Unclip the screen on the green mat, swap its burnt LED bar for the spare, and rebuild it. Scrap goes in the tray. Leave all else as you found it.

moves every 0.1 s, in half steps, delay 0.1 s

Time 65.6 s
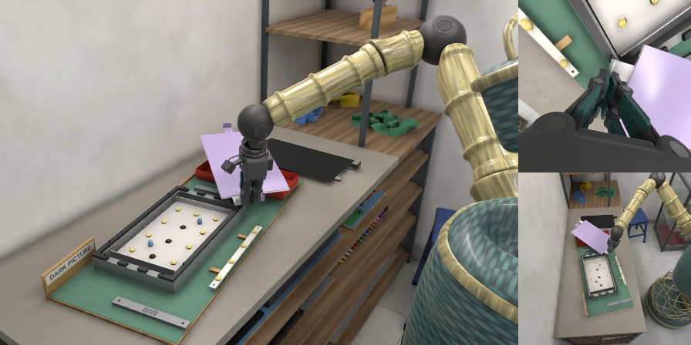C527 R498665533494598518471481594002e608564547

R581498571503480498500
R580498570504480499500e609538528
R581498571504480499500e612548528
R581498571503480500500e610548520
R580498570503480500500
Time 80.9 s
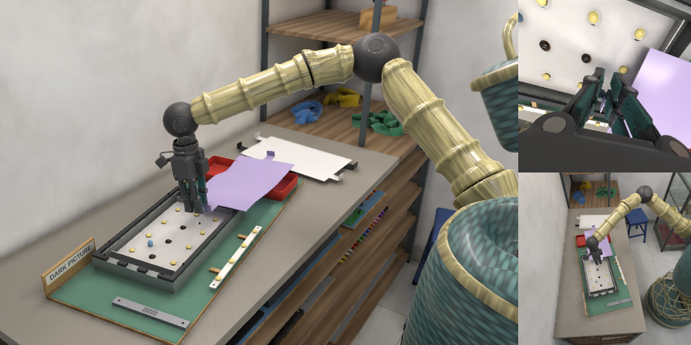C527 R461666525512599495540500592014e569572536

R586494521503500508500e591478531
R592498523503500508500e601478531
R597498522503502508500e603482530
R596502520502502506500e602488526
R582514519504502505500e583498520
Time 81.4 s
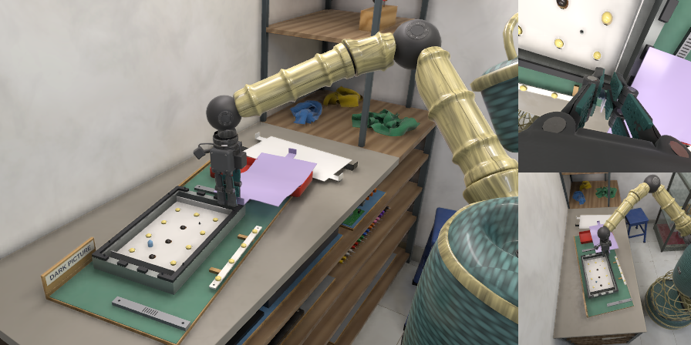C527 R484664530503600498539500592014e595566545

R562530516502502503500
R537548509501502502500
R520560503
R507552500e490516510
R502536499e489514508
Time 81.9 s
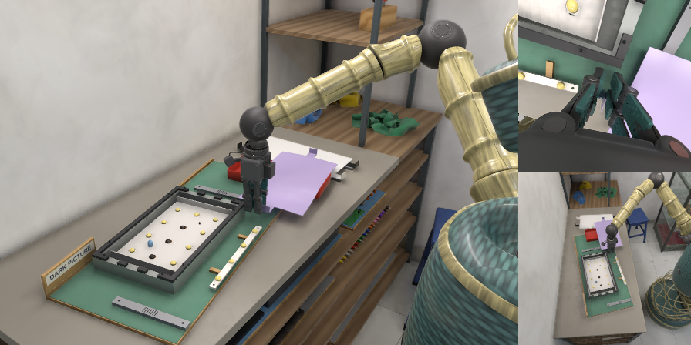C527 R499674534500600500540500592014e608567549

R498520501e494508505
R499510498
hold
R499504498501500502512
hold
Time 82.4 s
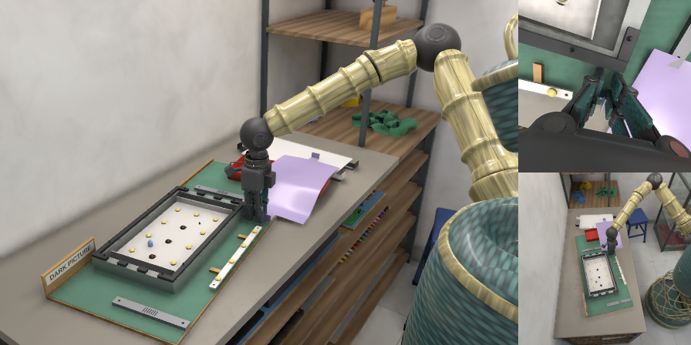C527 R500679534501600500540500592014e606569550

hold
R501504502498500501500
hold
R500504500
hold
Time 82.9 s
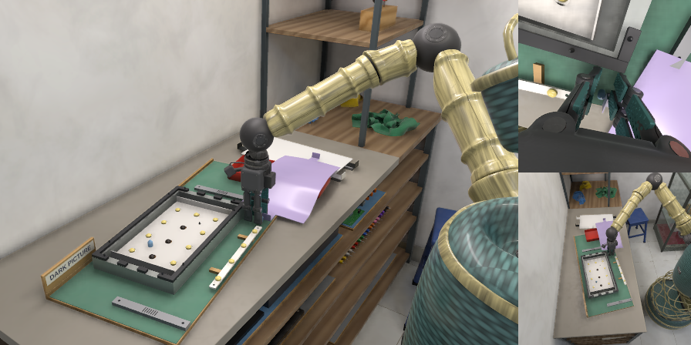C527 R499679534501600500540500592025e606569550

hold
R500492500
R500478500
R499452498
R496432498e521482492
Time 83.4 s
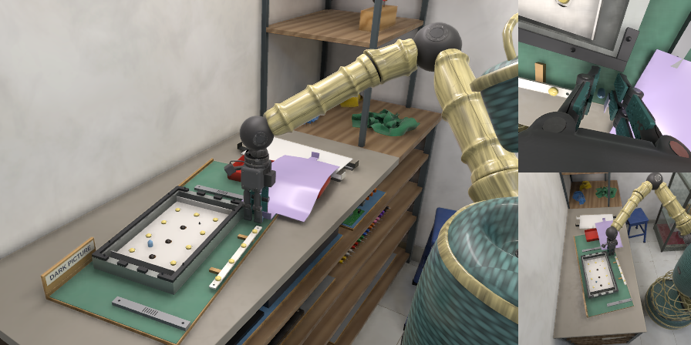C527 R499677534500600500540500592026e607568550

R486434491e507484490
R471450484500500500503e484482485
R447470473e453486481
R426484458e428490474
R415492454e414496469
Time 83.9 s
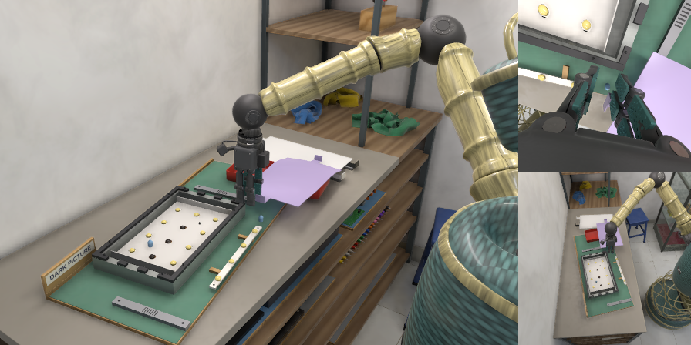C527 R493663531500600500540500592029e605564546

R410494450e410500468
R408494452e411502465
R408494452e412504463
R408494452e415508461
R410494450e417512460
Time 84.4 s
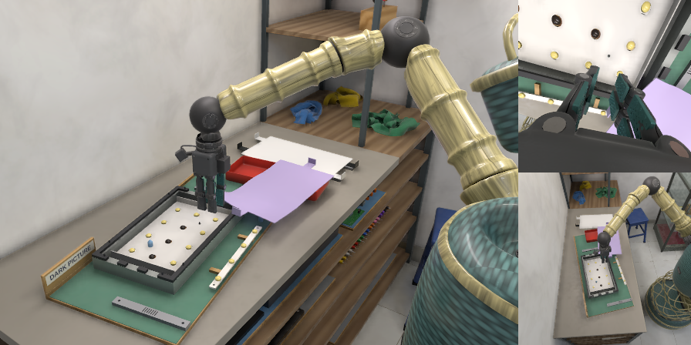C527 R469661518501600500540500592029e580564536

R408496452e417516457
R408494452e419518456
R412496453e423520455
R417496457e429520456
R435506464e441522465
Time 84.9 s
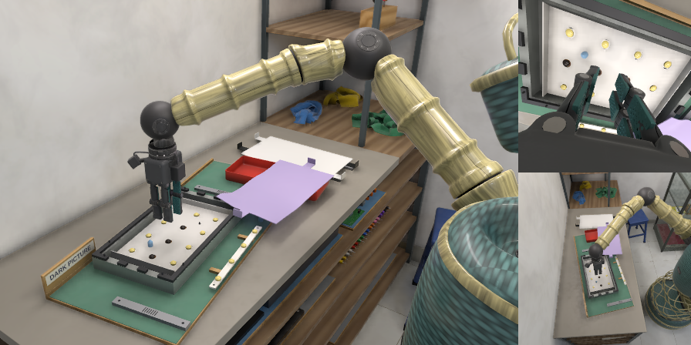C527 R443660504501600500540500592029e557568524

R452516473
R475524486
R489522496
R499514498
R500504500
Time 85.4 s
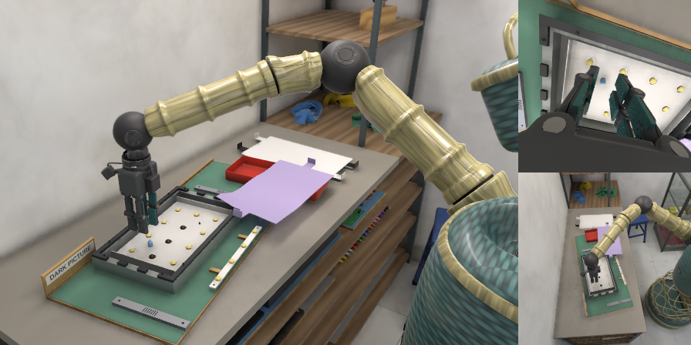C527 R432664498500600500540500592029e546573518

hold
hold
R500510500500500500493
R500522500
R501534502
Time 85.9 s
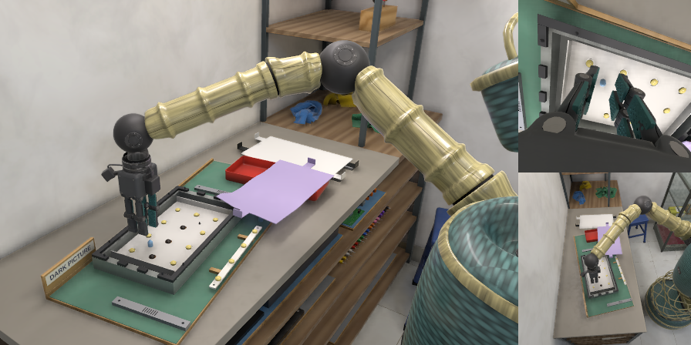C527 R432665498500600500540500592029e546574518

R501540502e493520508
R500540500e493520508
R500532500e494514505
R500520500
R502510499
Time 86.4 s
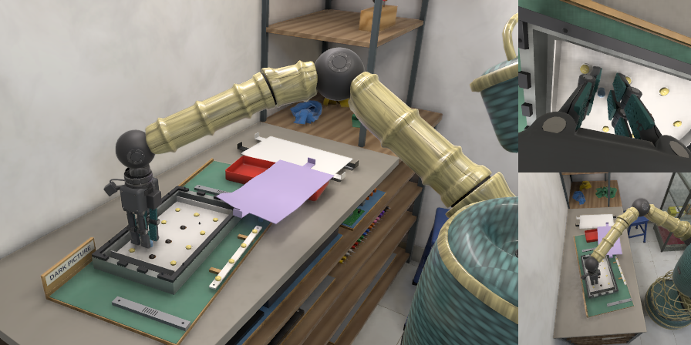C527 R432675498500600500540500592022e544578519

hold
hold
R499500498500500500490
R499500498500500500490
R500500500500500500480
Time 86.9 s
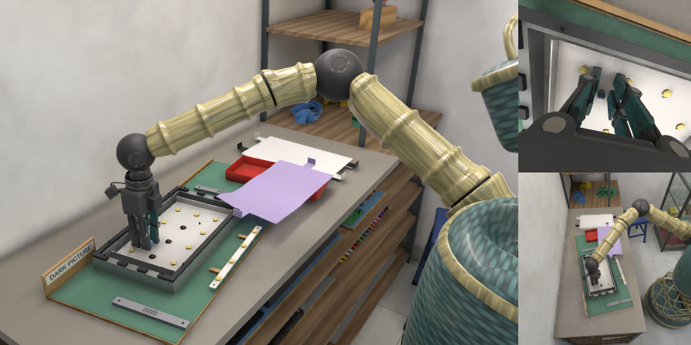C527 R432676498500600500540500592020e544578519

hold
R500500500
hold
hold
R498500501498500494500
